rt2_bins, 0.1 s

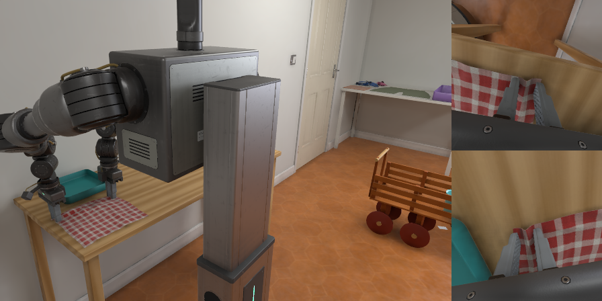R 577 -81 14, 0 3 -100, -100 3 0, 20. L 590 148 13, 0 -3 -100, 100 -4 0, 22. Base. Camera -520 623 692, 55 -76 -36, -80 -60 3

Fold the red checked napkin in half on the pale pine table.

0 127 128 128 128 128 128 216 127 128 128 127 128 128 211 128 128 128
